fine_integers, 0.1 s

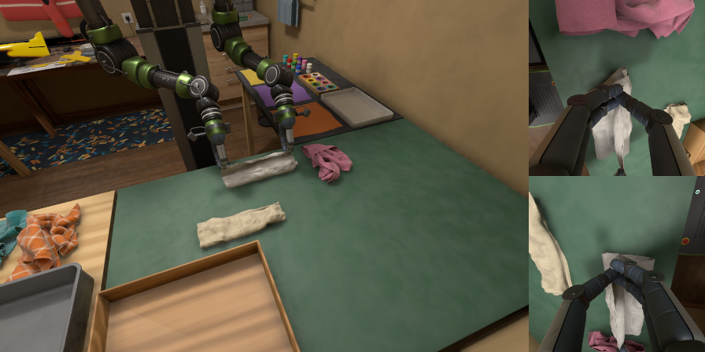R 474 56 78, 24 0 -97, -97 -3 -24, 0, tips 0 -5 145, 12 1 147, -12 1 147. L 477 290 78, 24 0 -97, 96 -15 24, 0, tips 0 6 145, 12 -1 145, -12 -3 147. Base. Camera 1090 9 600, -68 21 -70, 33 94 -4
47388,5607,7763,-21249,20653,-2589,0,0,-532,14505,1151,60,14667,-1152,142,14670,47668,29001,7835,22472,19373,2736,0,0,649,14493,1152,-56,14524,-1151,-279,14746,0,0,0

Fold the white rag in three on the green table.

47082,5557,7502,-21208,20612,-2674,14,0,2042,12908,1152,-2048,13448,-1151,-2051,13423,47362,28950,7560,22424,19334,2813,0,0,-1974,12898,1152,1731,13502,-1152,2061,13382,-9,0,1
